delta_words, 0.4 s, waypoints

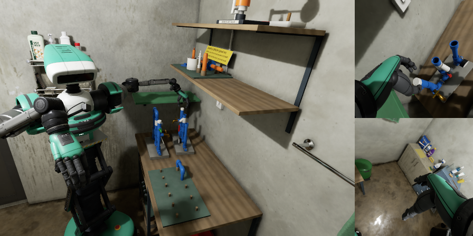R -286 437 498, 0 100 0, 72 0 -69, 96, tips 15 -12 123, 21 106 124, 4 106 125, -13 107 122, -28 104 102. L 87 606 1559, 0 100 2, -98 0 20, 48, tips 15 -15 124, 24 -78 125, 7 -78 125, -10 -41 65, -21 -39 59. Base. Camera 939, 3 42 91, 100 -7 0

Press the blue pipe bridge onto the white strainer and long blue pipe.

R right 0 L right 1 down 19 near 159 ccw 9 close 1t500500500i500500500m500500500r500501501l500500501 B500500500
